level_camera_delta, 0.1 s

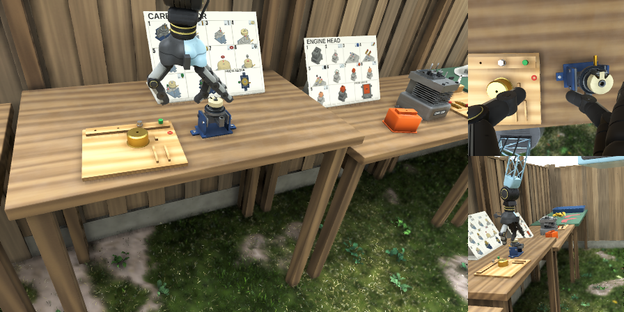R -108 377 788, -4 99 15, 96 0 29, 66, tips 0 -46 171, 30 122 159, 0 44 174, -30 124 157. Camera 503, 5 58 82, 100 -9 0

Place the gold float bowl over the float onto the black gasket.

R453515474510503503501t500500500i500503498m500500500r500500500
